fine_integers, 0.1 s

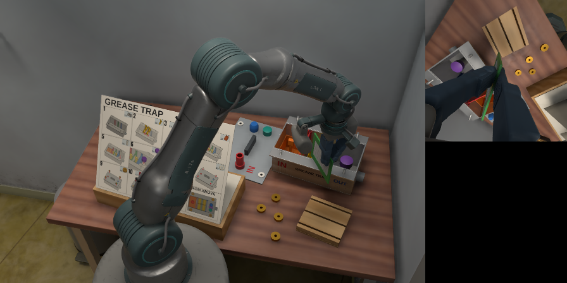R 218 -515 216, 3 -1 -100, -8 100 -1, 2. Base. Camera -573 -78 1197, 69 -10 -72, -20 -98 -6
21820,-51506,21589,-1260,31111,-102,247,0,0,0

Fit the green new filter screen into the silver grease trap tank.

27587,-52507,22970,2604,30774,-133,12,-2,3,0
